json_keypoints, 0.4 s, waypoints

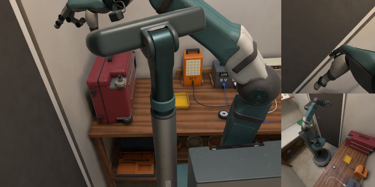R 179 375 1391, 14 45 -88, 33 82 47, 71, tips 15 -12 123, 16 104 124, 6 44 75. Base. Camera -428 194 1643, 79 4 -61, -2 -99 -10
{"arm": {"points": [162.3, 321.4, 1497.3, 163.5, 338.2, 1370.1, 193.8, 412.4, 1412.5], "thumb": [15.2, -11.6, 123.2], "index": [15.6, 104.5, 124.2], "middle": [6.1, 43.8, 74.5]}, "base": [0.0, 0.0, 0.000]}

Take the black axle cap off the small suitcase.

{"arm": {"points": [219.6, 320.9, 1469.7, 228.4, 345.8, 1348.6, 256.5, 393.2, 1376.1], "thumb": [15.4, 9.4, 124.4], "index": [15.0, 82.3, 125.2], "middle": [6.1, 43.8, 74.4]}}
